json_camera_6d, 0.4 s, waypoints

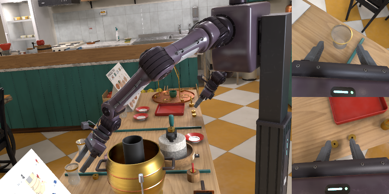R 305 43 1680, -50 74 45, 34 -31 89, 44. L -260 270 1126, -57 82 -4, -40 -24 88, 80. Base. Camera 651, -10 -95 -30
{"right": {"position": [0.305, 0.043, 1.680], "rotation": [-0.793, -0.601, 0.095, 0.342, -0.313, 0.886], "gripper": 0.044}, "left": {"position": [-0.260, 0.270, 1.126], "rotation": [-0.714, -0.523, -0.466, -0.403, -0.238, 0.884], "gripper": 0.080}, "base": [0.000, 0.000, 0.000]}

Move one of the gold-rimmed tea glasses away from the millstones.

{"right": {"position": [0.305, 0.043, 1.680], "rotation": [-0.794, -0.601, 0.095, 0.342, -0.313, 0.886], "gripper": 0.044}, "left": {"position": [-0.293, 0.315, 1.123], "rotation": [-0.713, -0.524, -0.466, -0.403, -0.239, 0.884], "gripper": 0.080}, "base": [0.000, 0.000, 0.000]}
